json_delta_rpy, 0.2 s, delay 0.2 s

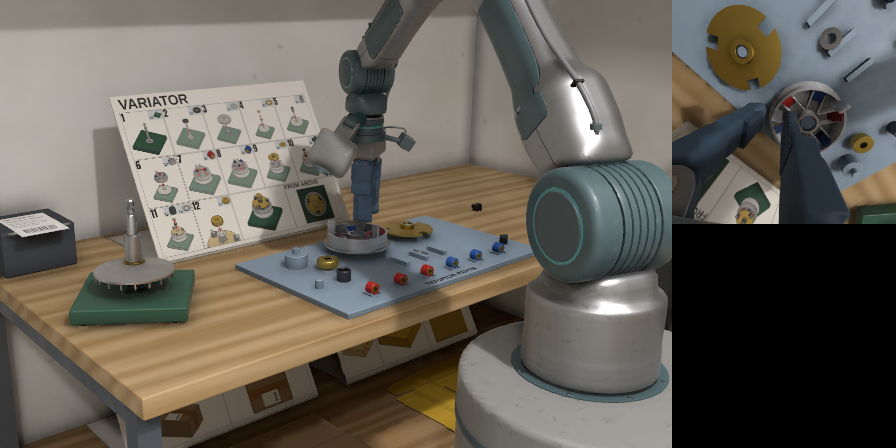R 595 -191 65, 0 0 -100, -49 87 0, 24. Base. Camera -404 795 460, 71 -65 -28, -68 -74 1

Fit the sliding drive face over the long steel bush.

{"arm": {"position": {"x": 0.2, "y": -0.3, "z": -2.3}}}
